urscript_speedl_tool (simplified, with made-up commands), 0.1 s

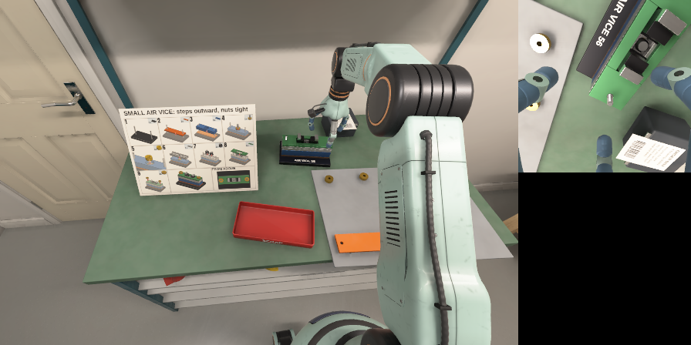R 242 556 613, 1 100 -1, 7 1 100, 97, tips 0 -57 146, 49 28 147, -49 28 147. Base. Head -5 52. Camera 700, 0 79 62, 100 0 0

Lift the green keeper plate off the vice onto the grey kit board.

speedl(in_tool([0.172, 0.093, 0.018, 0.00, 0.00, 0.00]), a=5)
rq_move(80)
set_thumb([0.000, 0.000, 0.000])
set_index([0.000, 0.000, 0.000])
set_middle([0.000, 0.000, 0.000])
set_base([0.000, 0.000, 0.00])
set_head([0.00, 0.00])
